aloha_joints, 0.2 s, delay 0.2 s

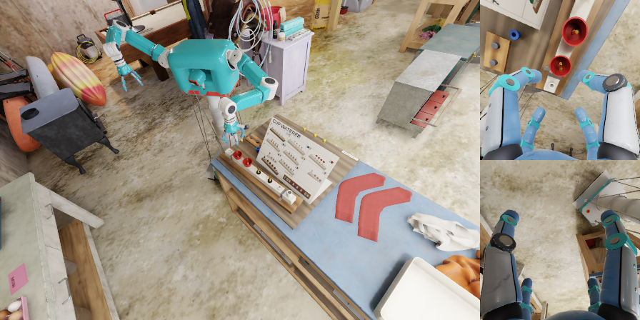R joints -5 127 24 118 131 -84 -54, 310 -374 1236, 1 1 -100, 1 100 1, 126, tips 0 -73 123, 72 0 123, 0 72 123, -72 0 123. L joints 58 62 -41 88 -100 102 72, 504 378 1069, 1 0 -100, 78 63 1, 67, tips 0 40 123, 40 0 123, 0 -40 123, -40 0 123. Torso joints 540. Base. Camera 1193 757 1849, -55 -30 -78, -32 94 -14
[1.006, 1.080, -0.718, 1.535, -1.752, 1.786, 1.253, 0.53, 0.000, 0.040, 0.123, 0.040, 0.000, 0.123, 0.000, -0.040, 0.123, -0.040, 0.000, 0.123, -0.087, 2.223, 0.414, 2.066, 2.279, -1.474, -0.946, 1.00, 0.000, -0.073, 0.123, 0.072, 0.000, 0.123, 0.000, 0.072, 0.123, -0.072, 0.000, 0.123, 0.540, 0.000, 0.000, 0.000]

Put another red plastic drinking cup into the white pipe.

[1.137, 1.362, -0.830, 1.673, -1.493, 1.773, 1.903, 0.53, 0.000, 0.041, 0.123, 0.040, 0.000, 0.123, 0.000, -0.041, 0.123, -0.041, 0.000, 0.123, -0.072, 2.229, 0.416, 2.051, 2.292, -1.492, -0.952, 1.00, 0.000, -0.073, 0.123, 0.072, 0.000, 0.123, 0.000, 0.072, 0.123, -0.072, 0.000, 0.123, 0.533, 0.000, 0.000, 0.000]
